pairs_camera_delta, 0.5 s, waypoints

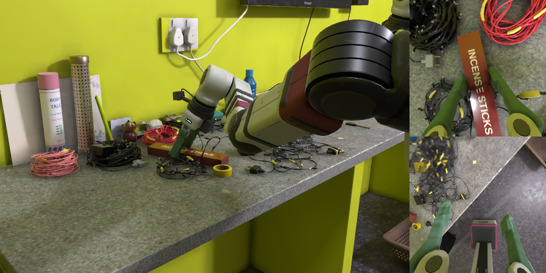R 450 -149 999, -11 86 49, 92 27 -27, 100. L -63 33 1034, -42 79 46, 45 -26 86, 43. Camera 355, 0 -96 -29

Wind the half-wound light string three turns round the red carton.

R: position x=-1 y=+0 z=+0 rotation rx=+0.0 ry=+0.0 rz=-0.1 | L: position x=-21 y=+8 z=-18 rotation rx=+0.1 ry=+9.8 rz=+3.2 grip=-8
